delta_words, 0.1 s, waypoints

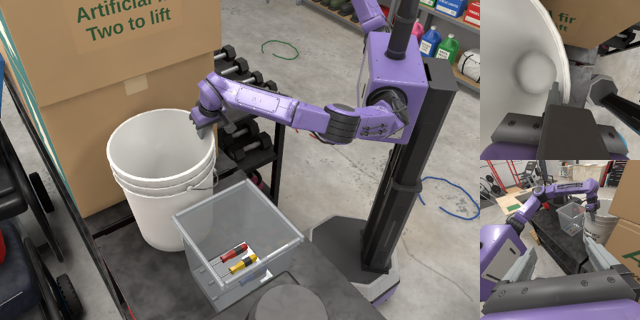R 150 586 1410, -3 41 -91, -100 -8 0, 94. L -110 831 998, -21 94 26, 82 3 57, 7. Camera 2045, 0 69 73, 100 0 0

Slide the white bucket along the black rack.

R right 1 tipaway 0 L right 42 up 3 away 28 tipaway 1 tipright 1 close 7
